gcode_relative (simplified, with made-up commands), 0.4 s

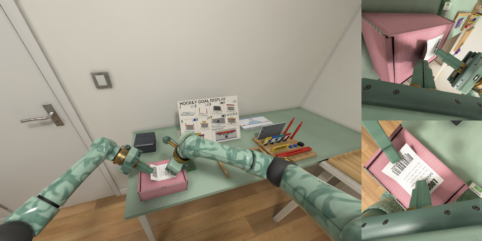R 496 -52 97, 27 38 -89, 82 -57 1, 0. L 503 32 99, -28 -76 -59, -1 -61 79, 0. Base. Camera 158 -22 578, 81 -20 -55, -24 -97 0

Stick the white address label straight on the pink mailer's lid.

T1 G91 G1 X0.2 Y25.2 Z-11.2
T2 G91 G1 X0.0 Y0.0 Z0.0 A0.0 B0.0 C0.0 S0.0
